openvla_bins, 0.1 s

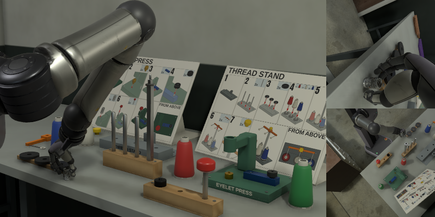R -257 166 1353, 19 87 46, -81 -13 58, 32, tips 13 17 105, 20 62 106, 5 61 105, -8 34 56. Base. Camera 461, 1 -98 -20

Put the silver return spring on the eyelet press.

128 128 128 128 128 128 70 128 128 128 128 126 128 128 127 128 128 128 128 128 128 128
